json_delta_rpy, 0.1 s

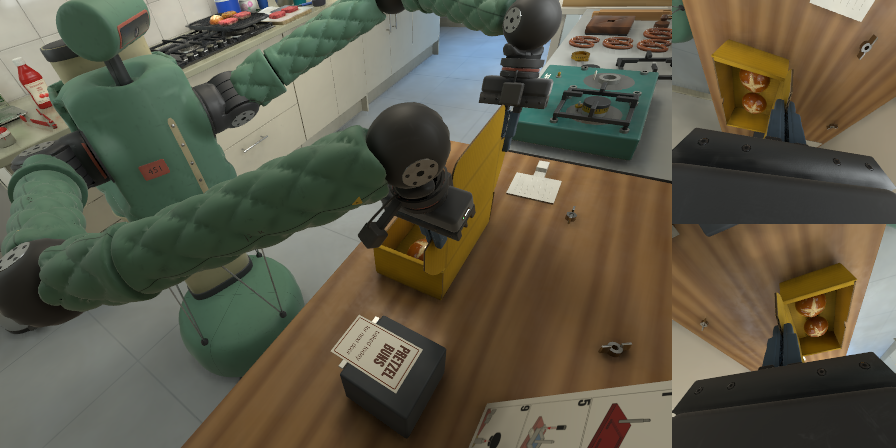R 879 217 1002, -6 34 -94, -98 -20 0, 2. L 799 497 1001, 12 -32 -94, 94 35 0, 2. Base. Camera 1136 -98 1402, -65 38 -66, 60 78 -15

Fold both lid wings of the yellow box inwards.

{"right": {"position": {"x": -2.1, "y": -0.7, "z": -0.1}, "rotation": {"roll": -0.2, "pitch": 0.2, "yaw": -4.0}, "grip": 0.00}, "left": {"position": {"x": -1.8, "y": -0.9, "z": -1.0}, "rotation": {"roll": 0.0, "pitch": 0.1, "yaw": 4.1}, "grip": 0.00}}
